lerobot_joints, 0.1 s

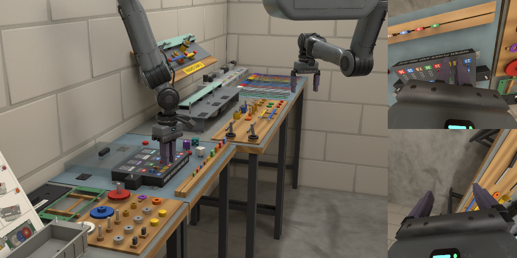R joints 13 0 -4 88 3 -101 2, 504 -217 176, 0 0 -100, 0 100 0, 94. L joints 3 87 -95 111 3 -24 126, 27 465 74, 0 0 -100, -61 79 0, 17. Torso joints 678. Base. Camera -1393 677 610, 94 -20 -29, -21 -98 0
{"right_j1.pos": 12.6, "right_j2.pos": -0.4, "right_j3.pos": -4.3, "right_j4.pos": 88.3, "right_j5.pos": 2.7, "right_j6.pos": -100.9, "right_j7.pos": 1.7, "right_grip.pos": 100, "left_j1.pos": 2.6, "left_j2.pos": 87.4, "left_j3.pos": -95.2, "left_j4.pos": 111.4, "left_j5.pos": 2.7, "left_j6.pos": -24.0, "left_j7.pos": 126.5, "left_grip.pos": 18, "t1.pos": 678.4, "forward.pos": 0.0, "left.pos": 0.0, "turn_left.pos": 0.0}

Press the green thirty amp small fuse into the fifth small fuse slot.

{"right_j1.pos": 12.5, "right_j2.pos": -0.4, "right_j3.pos": -4.3, "right_j4.pos": 88.4, "right_j5.pos": 2.6, "right_j6.pos": -100.9, "right_j7.pos": 1.7, "right_grip.pos": 100, "left_j1.pos": 1.3, "left_j2.pos": 83.9, "left_j3.pos": -96.5, "left_j4.pos": 114.9, "left_j5.pos": 6.0, "left_j6.pos": -31.0, "left_j7.pos": 99.5, "left_grip.pos": 18, "t1.pos": 678.3, "forward.pos": 0.0, "left.pos": 0.0, "turn_left.pos": 0.0}
